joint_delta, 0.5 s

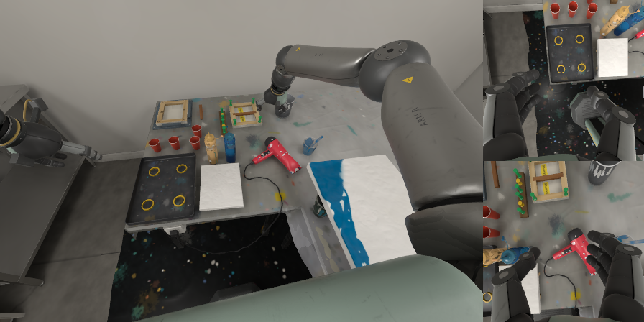R joints 101 22 -128 53 -46 9 -134, 814 -284 323, 47 -4 -88, -10 -100 0, 76, tips 0 -48 145, 23 46 147, 0 46 147, -23 46 147. L joints 119 72 -103 118 -78 1 -146, 537 351 451, 40 -9 -91, -21 -98 0, 77, tips 0 48 145, 23 -46 147, 0 -46 147, -23 -46 147. Torso joints 851. Base. Camera 130 -16 832, 62 -12 -78, -20 -98 0

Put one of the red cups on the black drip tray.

R504505501511499494503499t500500500i500500500m500500500r500500500 L502503501504498500501501t500500500i500499500m500499500r500499500 B607512630
